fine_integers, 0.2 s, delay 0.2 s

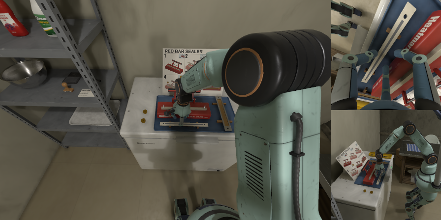R 457 127 54, 1 0 -100, 100 -2 1, 44, tips 0 -30 146, 26 15 147, -25 15 147. Base. Head 0 52. Camera 48 210 665, 62 0 -79, 0 -100 0
45696,12725,5431,22451,21947,82,4351,0,-2996,14612,2605,1504,14679,-2525,1471,14691,0,0,0,3,9065

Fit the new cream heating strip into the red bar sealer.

45387,10393,2932,22445,21926,112,4358,0,-3033,14660,2630,1553,14684,-2520,1458,14696,15,2,-1,-2,9062
